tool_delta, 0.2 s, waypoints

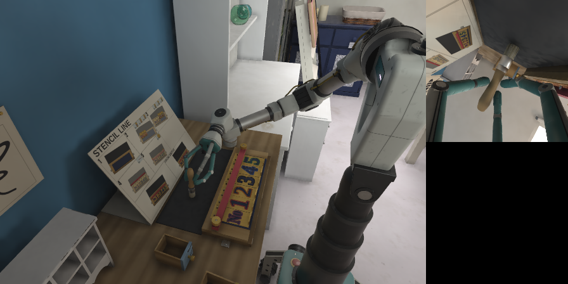R -76 630 628, -36 25 -90, 93 0 -37, 20, tips 0 -22 199, 11 7 198, -11 8 198. Base. Camera 716, -1 60 80, 100 2 0

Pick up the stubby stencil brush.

R505500501499499503485t500509498i502494500m499494500 B500500500
